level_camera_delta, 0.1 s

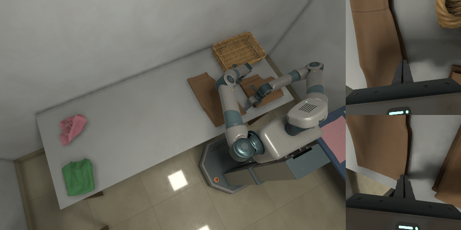R 623 1489 572, -28 92 -28, 83 38 40, 2. L 485 1490 767, -34 92 -16, 73 37 58, 2. Base. Camera 1519, 3 94 33, 100 -3 0

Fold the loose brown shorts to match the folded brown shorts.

R501499500500499499498 L501499500501500499498 B500500500
